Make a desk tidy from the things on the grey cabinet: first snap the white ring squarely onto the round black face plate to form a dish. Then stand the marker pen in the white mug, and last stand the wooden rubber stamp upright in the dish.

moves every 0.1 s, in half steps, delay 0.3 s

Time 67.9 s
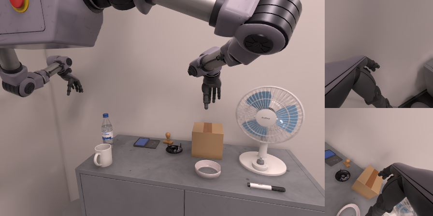C514 R551549449500600500525500597096t515488623i526605624m505606625r484606622l460602603e553485345 L356549548500600500475500403096t515512623i526395624m505394625r484394622l460398603e346523447

hold
R500506500e500506500 L500506500
R500520500e500520500 L500520500e500520500
R500536500e497540499 L500536500e500536500
R500548500e489566496 L500548500e502544499
R500552500e482580496 L500552500e501546497
R498548501e487566497 L500546500e501542497
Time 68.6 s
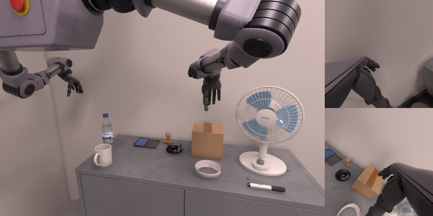C514 R551552449500600500525500597096t515488623i526605624m505606625r484606622l460602603e553487345 L355552548500600500475500403096t515512623i526395624m505394625r484394622l460398603e346525447

R500538500e505534502 L500538500e500542500
R500522500e523490506 L500522500e497532504
hold
hold
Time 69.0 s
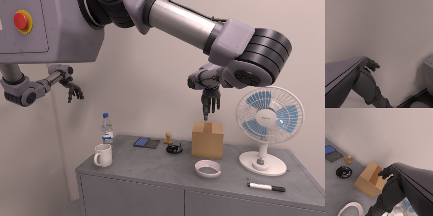C514 R550563449500600500525500597096t515488623i526605624m505606625r484606622l460602603e550502344 L355563548500600500475500403096t515512623i526395624m505394625r484394622l460398603e346534447

R500500500
hold
hold
Rt500499500i500502500
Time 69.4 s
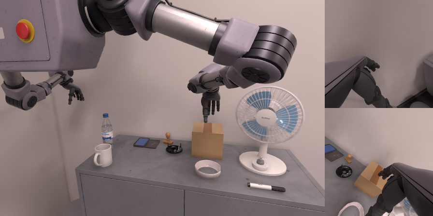C514 R551564449500600500525500597096t515488623i526605624m505606625r484606622l460602603e553500345 L355564548500600500475500403096t515512623i526395624m505394625r484394622l460398603e346538447

Rt500493497i501509495m500505497r500502499
Rt500484492i502519489m500515492r499510495l499505497
Rt500478487i503522485m500522485r498518488l498510493
Rt500481487i502521484m500521484r498518486l496517486
Rt500489490i502513487m500513488r498517486l496516484
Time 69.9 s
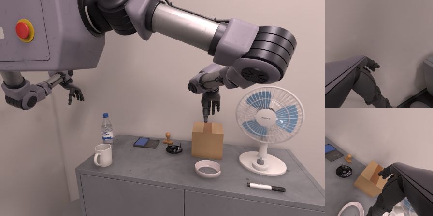C514 R551564449500600500525500597096t515484621i526609623m505609624r484607621l460602603e553500345 L355564548500600500475500403096t515512623i526395624m505394625r484394622l460398603e346538447

Ri501506492m500507493r499511490
hold
Ri500500499m500501499l499504495
R501514497500502500500
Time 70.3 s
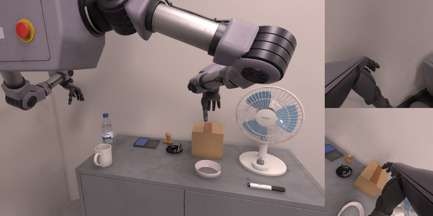C514 R551564449500600500525500597096t515463608i529632606m505632607r481629606l456619589e553500345 L355564548500600500475500403096t515512623i526395624m505394625r484394622l460398603e346538447

R504538489500506500500l499504495
R502564481500512500500l499503496
R503584474500514500500
R502594472500516500500
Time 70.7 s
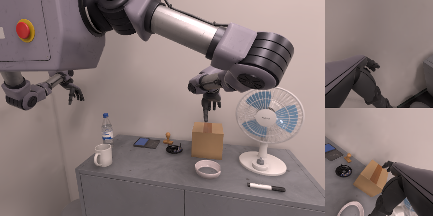C514 R551568448500600500527500596096t515464607i529632604m505634605r481633602l455623584e549508343 L356564548500600500475500403096t515512623i526395624m505394625r484394622l460398603e346538447

R505598470499516498500
R505598470499516498500
R505598470500518500500
R503590474502516499500
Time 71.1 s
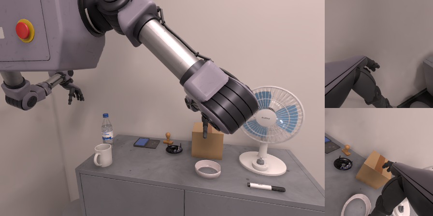C514 R552587443500600500537500593096t515464607i529632604m505634605r481633602l455625582e530529340 L355564548500600500475500403096t515512623i526395624m505394625r484394622l460398603e346538447

R503572479501512497500
R504550485499508498500
R502522495500504500500
R502504499
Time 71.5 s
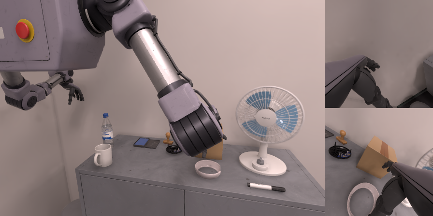C514 R552604438500600500546500589096t515464607i529632604m505634605r481633602l455625582e519537340 L355564548500600500475500403096t515512623i526395624m505394625r484394622l460398603e346538447

hold
hold
hold
R501522502
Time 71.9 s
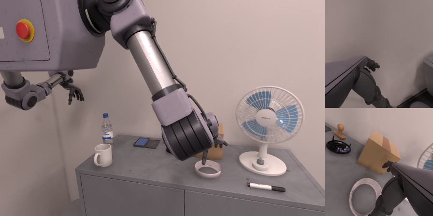C514 R553608436500600500549500587096t515464607i529632604m505634605r481633602l455625582e514540340 L355564548500600500475500403096t515512623i526395624m505394625r484394622l460398603e346538447

R499546503
R497564504
R498570501
R500560500
R500544500
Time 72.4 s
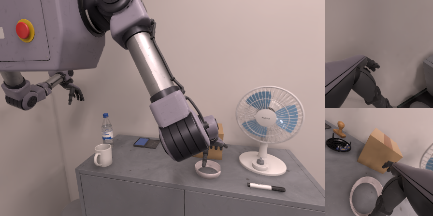C514 R553615437500600500549500587096t515464607i529632604m505634605r481633602l455625582e510544344 L355564548500600500475500403096t515512623i526395624m505394625r484394622l460398603e346538447

R500522500
R500506500
hold
Rt500502502i500498502m500498502r500498502l500498503
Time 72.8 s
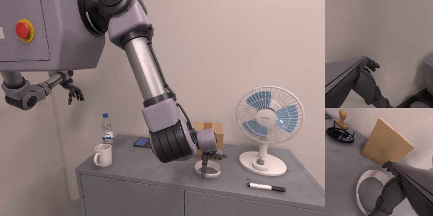C514 R553625437500600500549500587096t515464607i529632604m505634605r481633602l455625582e507547348 L355564548500600500475500403096t515512623i526395624m505394625r484394622l460398603e346538447

Rt500506504i499495505m500495505r501495505l501496506
Rm500495505
Rt500504504i499495505m500495505r501495504l501496505
Rt500504505i499494505m500494505r501495504l501496504
Rt500504505i499494505m500494505r501495504l501496504
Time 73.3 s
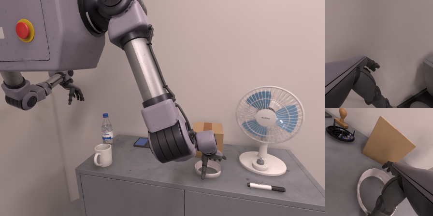C514 R553626437500600500549500587096t515465609i529631606m505632607r481631604l455623584e506547349 L355564548500600500475500403096t515512623i526395624m505394625r484394622l460398603e346538447

Rt500505504i499494505m500494505r500496504l501496504
Rt500504502i499494504m500494504r500496504l501497503
Ri499494504m500494504r500496504l501497503
Rt500498499i500499500m500494504r501495504l501496504
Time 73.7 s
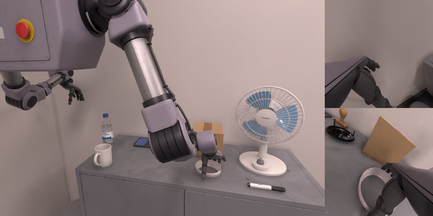C514 R553626437500600500549500587096t515472615i528623613m505624614r482625609l457618590e506547349 L355564548500600500475500403096t515512623i526395624m505394625r484394622l460398603e346538447

Rt500497498m500495503r501494504l501496504
R500502500m500495503r501494504l501496504
Rm500495503r501494504l501495503
Rm500495503r501494503l501495503
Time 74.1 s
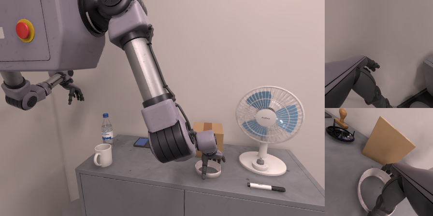C514 R553626437500600500549500587096t515473616i528620616m505617619r483620614l458614594e506547349 L355564548500600500475500403096t515512623i526395624m505394625r484394622l460398603e346538447

Rt500503502m500499500r500498501l501498502
Rt500510505i500496502m500499499
Rt499516508i500493504m500497500
Rt499516507i500491504m500494501r500499500l500498501
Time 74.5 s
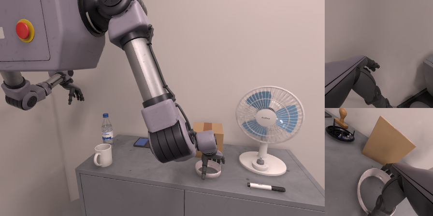C514 R553626437500600500549500587096t515470614i528620615m505612622r483612619l459608599e506547349 L355564548500600500475500403096t515512623i526395624m505394625r484394622l460398603e346538447

Rt500514505i500492503m500493502r500498501
hold
Rt502516504i499490506m500489504r500496503l501496503 L500500500
Rt501513503i499490506m500489504r501493502l501495504
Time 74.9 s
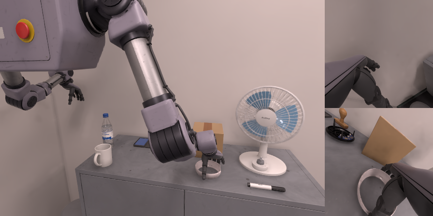C514 R553626437500600500549500587096t514478619i527617617m505612622r483612619l459607600e506547349 L355564548500600500475500403096t515512623i526395624m505394625r484394622l460398603e346538447

Rt501512503
R499498498t500513503i499489504
R499478498t500514504m500493501
R498454501t500514503i500489504m500492501
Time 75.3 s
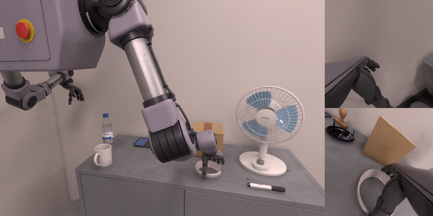C514 R553626437500600500549500587096t515484620i527614619m505607625r484607621l460603603e506547349 L356564548500600500475500403096t515512623i526395624m505394625r484394622l460398603e346538447

R493426508499498498500
R479412515500494500500
R451422522500492500500
R423446525500490500500t500509502i500489504m500490501
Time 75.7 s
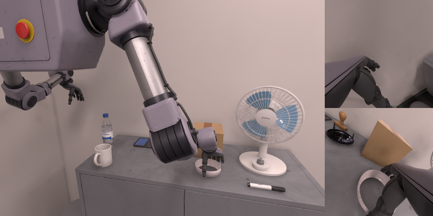C514 R552621437500600500549500587096t515487622i527612620m505606625r484603622l461600604e508545346 L355564548500600500475500403096t515512623i526395624m505394625r484394622l460398603e346538447

R402472527500490500500
R396488525498490501500
R398496533499490503500t500510502i500491503m500492501
R404500544501490502500
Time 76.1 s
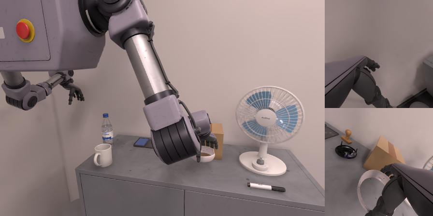C514 R543606441501600500544500590096t515489622i527612620m505606625r484603622l461600604e506545343 L356565548500600500475500403096t515512623i526395624m505394625r484394622l460398603e346538447

R412500562500490500500
R427500577500490500500i500491503
R447500591501490502500i501492503
R462500598500490500500t499510502i501492503
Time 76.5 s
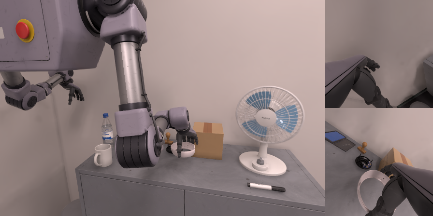C514 R522604448500600500538500593096t515488622i527611621m505605626r484603622l461600604e484552350 L356565548500600500475500403096t515512623i526395624m505394625r484394622l460398603e346538447

R473502603500490500500i501492503
R483504605500490500500i501491503
R507514595501492502500t500510502i501491503
R531522579i501491503m499491501
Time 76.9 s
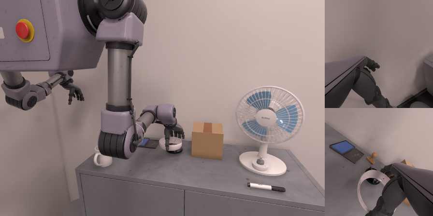C514 R510604466500600500531500595096t515489622i527611621m505605626r484603622l461600604e470555369 L356564548500600500475500403096t515512623i526395624m505394625r484394622l460398603e346539447

R546528551500498500500i501492503m499491501
R546524524i501492503m499491501
R530516505i501492503m499491501
R512504501i501491503m499491501
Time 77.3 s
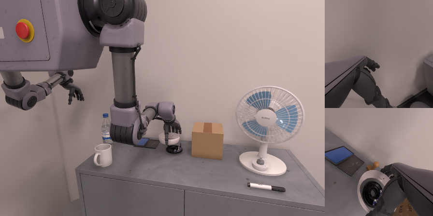C514 R510607486500600499526501597096t514489622i527611621m505605626r484603622l461600604e474554389 L355564548500600500475500403096t515512623i526395624m505394625r484394622l460398603e346539447

Ri501491503m499491501
Rt501510502i501491503m499491501
R501502497502500499500i501492503m499491501
R499506498504500500500i501492503m499491501
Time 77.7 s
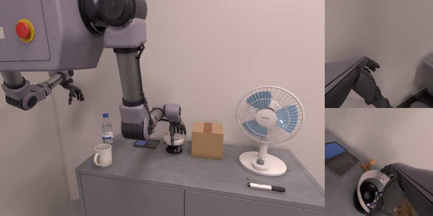C514 R516610489500600499525501597096t514489622i527611621m505605626r484603622l461600604e480554392 L356564548500600500475500403096t515512623i526395624m505394625r484394622l460398603e346538447

R499510498506500504500t500510502i501492503m499491501
R499516498i501492503m499491501
R500524500503500501500i501492503m499491501
R498528501i501492503m499491501
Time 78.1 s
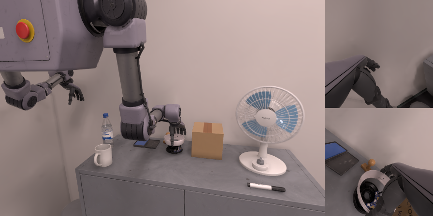C514 R516611489500600501525499597096t515489622i527611621m505605626r484603622l461600604e480554392 L355564548500600500475500403096t515512623i526395624m505394625r484394622l460398603e346538447

R499526503i501491503m499491501
R499514503i501491503m499491501
Ri501491503m499489501
Ri501491503m499489501r500497501
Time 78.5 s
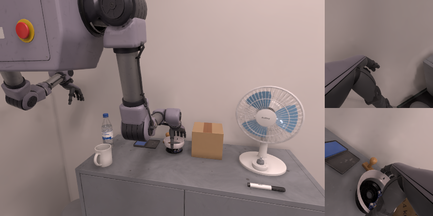C514 R516616489499600503525497597096t515489622i527612621m505606626r484603622l461600604e480554391 L355564548500600500475500403096t515512623i526395624m505394625r484394622l460398603e346538447

Rt499511502i501490503m499488501
Ri501490504m499488501
Ri502490504m499487501r500495501
Ri502489504m499487501
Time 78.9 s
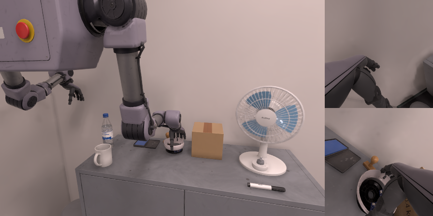C514 R516617489499600503525497597096t515488621i527613620m505608625r484604621l461600604e480554392 L355564548500600500475500403096t515512623i526395624m505394625r484394622l460398603e346538447

Ri501488504m499488501
Rt498512502i501488504m499489501
Ri502488504m499488501
Rt497511502i502488505m499485502
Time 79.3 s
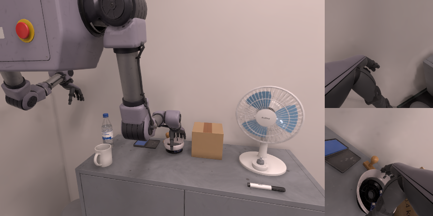C514 R516617489499600503525497597096t516487621i527615619m505610625r484605621l461600604e480554392 L355564548500600500475500403096t515512623i526395624m505394625r484394622l460398603e346538447

R500502500i502488505m499484502
R502508499500500504500i502487505m499484502
R502516499499500507500i502487505m499485502r501494502
R502516499i502487505m499486502
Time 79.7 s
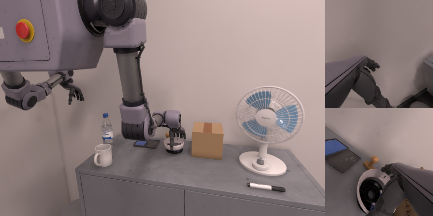C514 R516617489499600503525497597096t516486621i527616618m505611624r484605621l461600604e480554392 L355564548500600500475500403096t515512623i526395624m505394625r484394622l460398603e346538447

R500512500499500503500t497511502i502487505m499485502r501493502
R500512500i502487505m499485502
R502510499i502487505m499485502
R500508500i502487505m499485502
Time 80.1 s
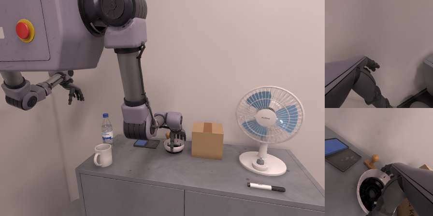C514 R516620489496600503525498597096t516486621i527616618m505611624r484605621l461600604e482553392 L356564548500600500475500403096t515512623i526395624m505394625r484394622l460398603e346538447

Ri502487505m499485502
R499508498i502487505m499484502
R498512496i502487505m499484502
R497516495i502487505m499485502
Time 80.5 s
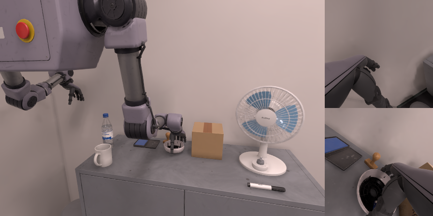C514 R516622489495600503525499597096t515486621i527616618m505611624r484605621l461600604e482553393 L356564548500600500475500403096t515512623i526395624m505394625r484394622l460398603e346538447

R496520493t496511502i502487505m499485502
R496526491i502488505m499485502r501493502
R496530491t500515503i499486506m500488502r500496501
R496534488
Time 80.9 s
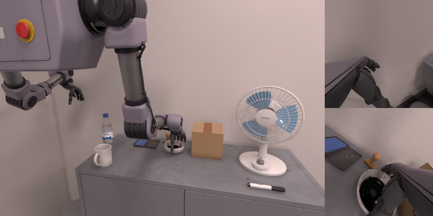C514 R516622490495600503525498597096t515485621i527616618m505611624r484605621l461600604e482553393 L356564548500600500475500403096t515512623i526395624m505394625r484394622l460398603e346538447

R495534487
R494536487
hold
hold
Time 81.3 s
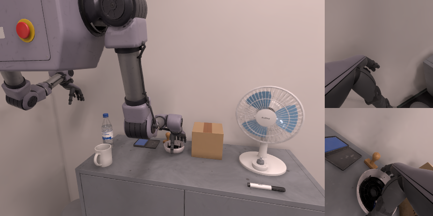C514 R517623490495600504525498597096t517485621i527617618m505610624r484605621l461600604e482553393 L356565548500600500475500403096t515512623i526395624m505394625r484394622l460398603e346538447

R496520491
R498508496500500500500
R499498498
R500490500
R501484502
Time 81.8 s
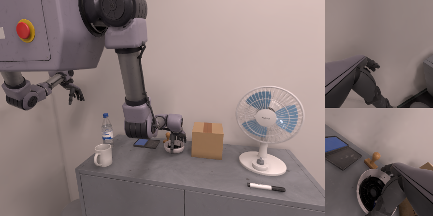C514 R517622490495600503525498597096t517486621i527617618m505610624r484604621l461600604e482553393 L356565548500600500475500403096t515512623i526395624m505394625r484394622l460398603e346539447

R501482502
R500488500
hold
hold
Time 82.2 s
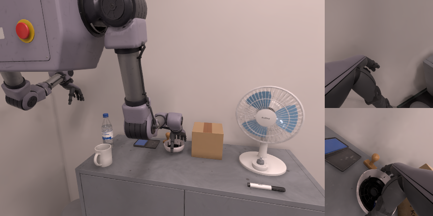C514 R517620490495600503525498597096t517486621i527617618m505611624r484605621l461600604e482553393 L356564548500600500475500403096t515512623i526395624m505394625r484394622l460398603e346539447

hold
R499512498496500502500
R498522496494500505500
R499516498494500505500
hold
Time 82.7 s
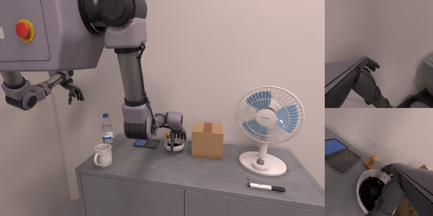C514 R517619490495600503525498597096t517486621i527617618m505611624r484605621l461600604e482553393 L355564548500600500475500403096t515512623i526395624m505394625r484394622l460398603e346538447

hold
hold
Rt499507502i500493503m500494501r500498501
Rt500499500i500500501m500500501r500500501
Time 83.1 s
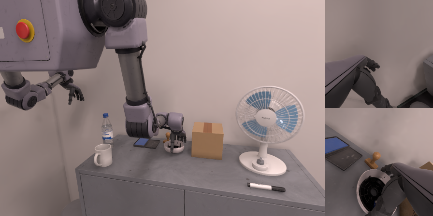C514 R516622489492600500525502597096t517486621i527617618m505611624r484605621l461600604e483553394 L356564548500600500475500403096t515512623i526395624m505394625r484394622l460398603e346538447

Ri500501500m500501500r500501500l500501500
Rt500500499i500499500m500500499l500501499
Rt500500499i500498500m500500499r500501500l500502499
Rt500499499i500499499
Rt499495498i500504496m500505496r500505498l499506496
Rt498488496i501507494m500510492r499510493l498509494
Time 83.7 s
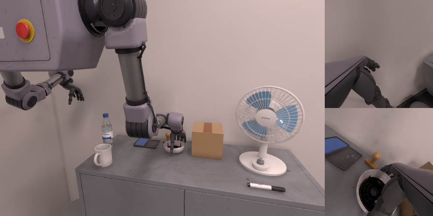C514 R516622489492600500525502597096t517484620i528620617m505613624r484607621l461601604e483553394 L356564548500600500475500403096t515512623i526395624m505394625r484394622l460398603e346538447

Rt498486492i501508493m500512490r498517488l497513490
Rt499491494i501505496r499513490
Rt499496495i500501499r499508494
Ri500498502l499504496
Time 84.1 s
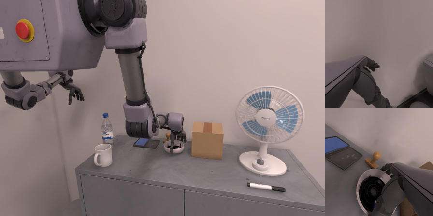C514 R516622489492600500525502597096t517478618i528622614m505617620r483612619l460604602e483553394 L355564548500600500475500403096t515512623i526395624m505394625r484394622l460398603e346538447

R500492500t500498498i500499501m500501499r500502498l499505496
R500476500
R500460500m500501499l499505495
R500444500
